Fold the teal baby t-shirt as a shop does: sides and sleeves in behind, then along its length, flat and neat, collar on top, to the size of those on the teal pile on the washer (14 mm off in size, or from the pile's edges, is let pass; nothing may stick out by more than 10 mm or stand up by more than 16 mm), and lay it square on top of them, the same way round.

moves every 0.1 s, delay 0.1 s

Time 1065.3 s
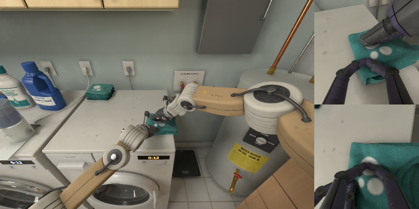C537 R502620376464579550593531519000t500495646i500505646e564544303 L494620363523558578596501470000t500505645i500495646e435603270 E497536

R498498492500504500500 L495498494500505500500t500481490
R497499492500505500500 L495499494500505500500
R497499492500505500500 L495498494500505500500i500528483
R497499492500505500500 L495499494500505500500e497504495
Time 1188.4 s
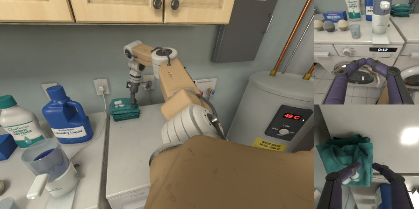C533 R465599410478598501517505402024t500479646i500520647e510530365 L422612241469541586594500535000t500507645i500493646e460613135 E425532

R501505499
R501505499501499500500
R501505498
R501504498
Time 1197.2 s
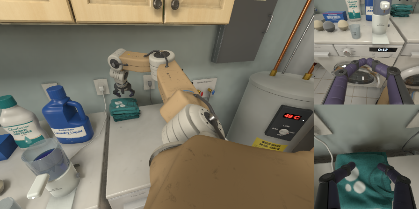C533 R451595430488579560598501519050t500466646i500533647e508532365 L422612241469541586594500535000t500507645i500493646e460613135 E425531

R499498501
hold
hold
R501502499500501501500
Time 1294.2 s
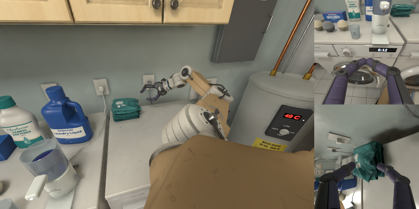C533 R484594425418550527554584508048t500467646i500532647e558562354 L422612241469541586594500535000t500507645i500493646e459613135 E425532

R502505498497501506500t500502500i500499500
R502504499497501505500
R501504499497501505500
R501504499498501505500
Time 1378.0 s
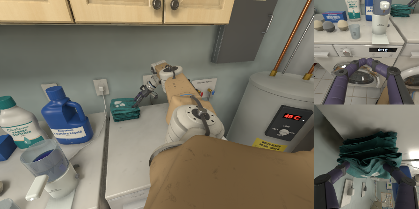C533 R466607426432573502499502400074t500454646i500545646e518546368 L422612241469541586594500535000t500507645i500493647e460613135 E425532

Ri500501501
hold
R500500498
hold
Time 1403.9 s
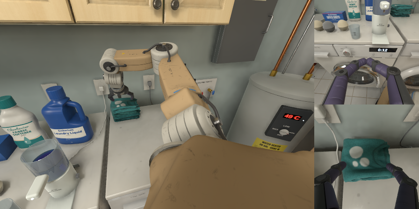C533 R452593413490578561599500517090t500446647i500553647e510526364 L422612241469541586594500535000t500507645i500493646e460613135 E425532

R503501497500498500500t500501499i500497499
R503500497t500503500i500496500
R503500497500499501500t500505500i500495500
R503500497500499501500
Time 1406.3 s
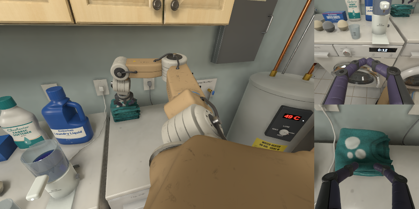C533 R456600410485578560597500525035t500473646i500524646e518535367 L422612241469541586594500535000t500507645i500493646e461613135 E425532

R501503499t500499500
R501503499
R501503499
R500503499
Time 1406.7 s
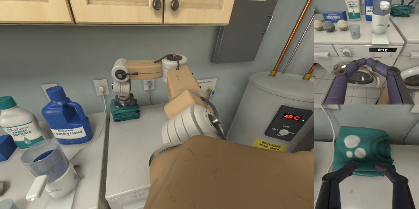C533 R456602410484578560597500526039t500472646i500527647e518535367 L422612241469541586594500535000t500507645i500493646e461613135 E425532

R500503499
R501503499
R501502499
R501501499
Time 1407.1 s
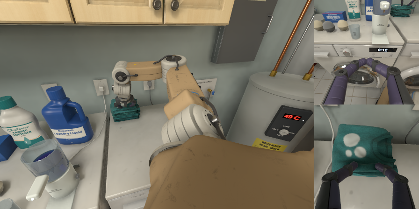C533 R456604410484578560597500526039t500472646i500527647e518536367 L422612241469541586594500535000t500507645i500493646e461613135 E425532

R501499499
R501495499
R501491498
R501489498
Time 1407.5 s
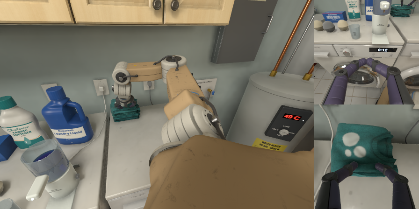C533 R456604410484578560597500526039t500472646i500527647e518536367 L422612241469541586594500535000t500507645i500493646e461613135 E425532

R501490498t500499500i500501500
R500491498
R501492497t500498500i500503500
R501493496
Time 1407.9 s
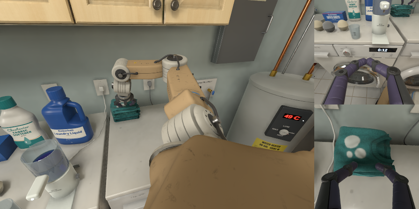C533 R456600410484578560597500526040t500471646i500528647e519535367 L422612241469541586594500535000t500507645i500493646e461613135 E425532

R501494495t500497500i500503500
R502494494
R502494494t500497500i500503500
R502494493
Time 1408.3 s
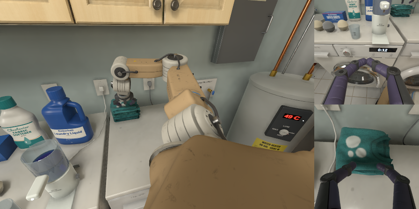C533 R456599408484578560597500526046t500468646i500531647e519535367 L422612241469541586594500535000t500507645i500493646e461613135 E425532

R502494492t500497500i500503500
R501495491
R502495490t500497500i500504500e498491498
R502496489i500503500e498487497
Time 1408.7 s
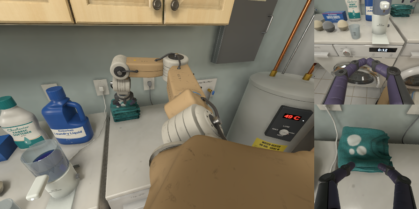C533 R457597406484578560597500526052t500465646i500534647e519534367 L422612241469541586594500535000t500507645i500493646e461613135 E425532

R503496489t500497500i500504500e499490498
R503497489e498491498
R503497489e497491498
R502498492e497493498
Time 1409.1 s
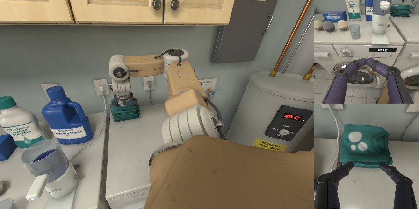C533 R457596401484578560597500526059t500462646i500538647e518529365 L422612241469541586594500535000t500507645i500493646e460613135 E425532

Re498497499 Li500504499
hold
hold
Rt500494500i500506500 Lt500499500i500503499
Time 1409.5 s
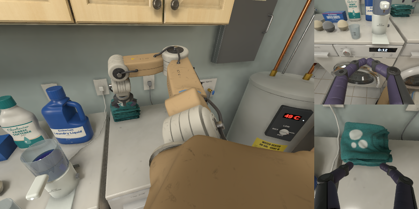C533 R458596400484578560597500526060t500462646i500538647e518528365 L422612241469541586594500535000t500507645i500493646e460613135 E425532

Rt500482500i500518500 Lt500514505i500486505
Rt500471500i500528500 Lt500542508i500454507
Rt500474500i500525500 Lt500563501i500437501
Rt500485500i500519499 Lt500549495i500447494
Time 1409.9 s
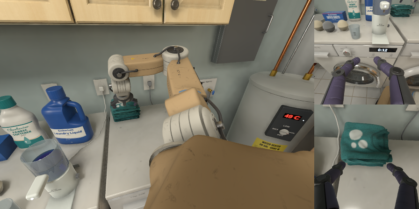C533 R458596400484578560597500526106t500438647i500560648e518528365 L422612241469541586594500535054t500536653i500465654e460613135 E425532

Rt500493500 Lt500529492
Rt500495499 Lt500511496i500489496
Rt500497499
hold
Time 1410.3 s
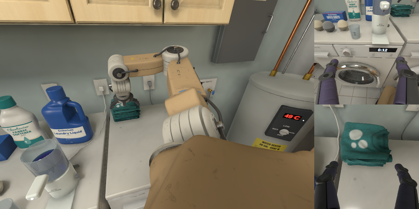C533 R458596400484578560597500526126t500425646i500574647e518528365 L422612241469541586594500535126t500577646i500425647e460613135 E425532

Lt500498500
Rt500501500 Lt500497500i500501499
hold
hold
hold
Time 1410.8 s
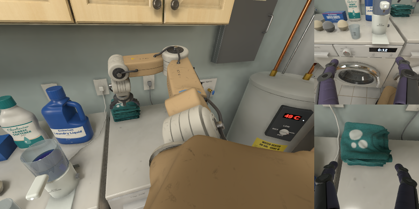C533 R458596400484578560597500526126t500426646i500574647e518528365 L422612241469541586594500535126t500574646i500426646e460613135 E425532

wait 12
L501499498
L501499497
hold
hold
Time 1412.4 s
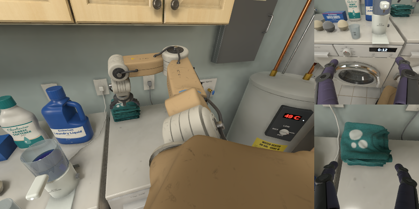C533 R458596400484578560597500526126t500426646i500574647e518528365 L422612241469541586594500535126t500574646i500426646e460613135 E425532

hold
B498504500
B493514500
B487527500
B483537500
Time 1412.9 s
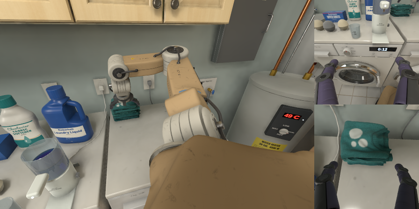C533 R458597399484579560597500526126t500426646i500574647e518528364 L423612240469541585594500535126t500574646i500426646e461612133 E425532

B482540500
B484533500
B490520500
hold
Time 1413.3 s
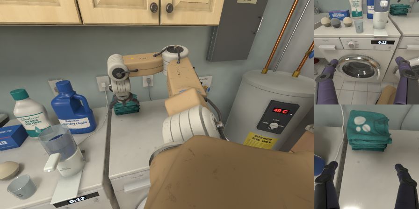C532 R457595400484578560597500526126t500426646i500574647e518528367 L422612241468541586594500535126t500574646i500426646e460613136 E425532

hold
hold
hold
hold
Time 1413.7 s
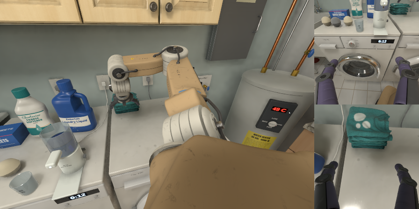C533 R458596400484579560597500526126t500426646i500574647e518528365 L422612241469541585594500535126t500574646i500426646e460613135 E425532

hold
hold
hold
hold
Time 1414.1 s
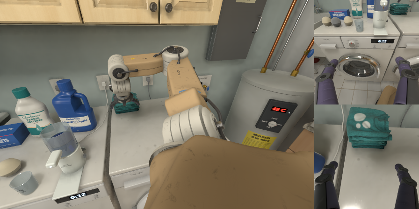C533 R458596400484578560597500526126t500426646i500574647e518528365 L422612241469541586594500535126t500574646i500426646e460613135 E425532

hold
hold
hold
hold
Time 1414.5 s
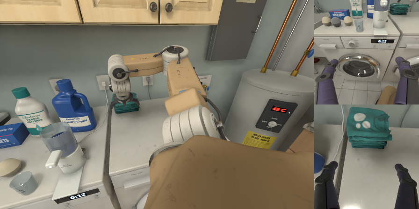C533 R458596400484578560597500526126t500426646i500574647e518528365 L422612241469541586594500535126t500574646i500426646e460613135 E425532

hold
hold
hold
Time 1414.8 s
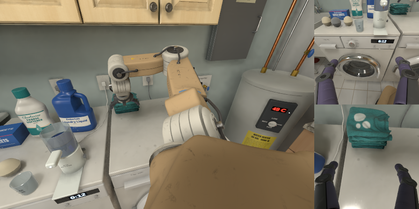C533 R458596400484578560597500526126t500426646i500574647e518528365 L422612241469541586594500535126t500574646i500426646e460613135 E425532

hold
hold
hold
hold
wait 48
done
